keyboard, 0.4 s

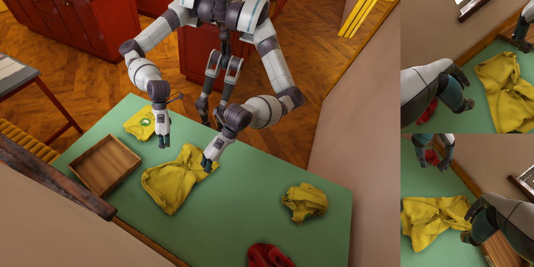R -147 798 523, 0 100 -1, 1 -1 -100, 36, tips 22 30 153, 30 86 155, 6 86 155. L 70 774 390, -1 100 -1, 60 1 80, 39, tips 22 -28 153, 30 -88 154, 6 -87 154. Base. Camera 974, 2 82 58, 100 -2 0

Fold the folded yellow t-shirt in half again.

R> d14 f19 q13 L> r1
